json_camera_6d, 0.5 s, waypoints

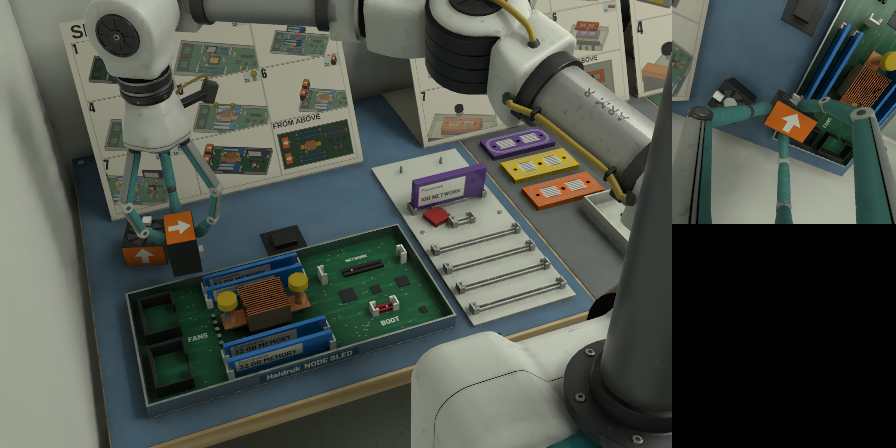R -207 3 949, 3 75 66, 26 63 -73, 38, tips 0 -24 198, 23 13 199, -22 13 199. Camera 1575, -2 -75 -66
{"arm": {"position": [-0.207, 0.003, 0.949], "rotation": [0.965, -0.192, 0.180, 0.262, 0.634, -0.728], "gripper": 0.038, "thumb": [0.000, -0.024, 0.198], "index": [0.023, 0.013, 0.199], "middle": [-0.022, 0.013, 0.199]}}

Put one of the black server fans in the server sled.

{"arm": {"position": [-0.238, 0.065, 0.907], "rotation": [0.939, -0.242, 0.243, 0.342, 0.608, -0.717], "gripper": 0.023, "thumb": [0.000, -0.012, 0.195], "index": [0.003, 0.004, 0.193], "middle": [-0.002, 0.003, 0.193]}}
